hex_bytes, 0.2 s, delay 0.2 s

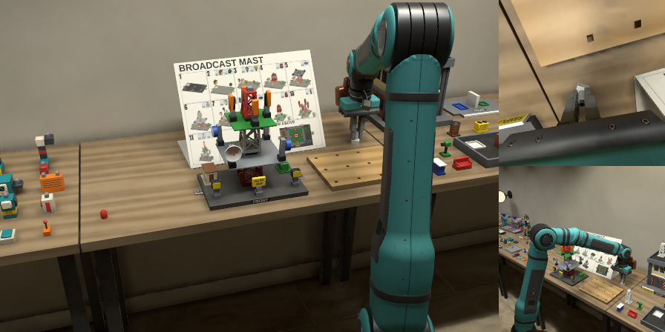R 326 677 1437, 0 100 0, -97 0 -25, 12. Camera 707, 0 48 88, 100 0 0

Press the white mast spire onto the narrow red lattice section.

86C8F95E67FE800779FFF
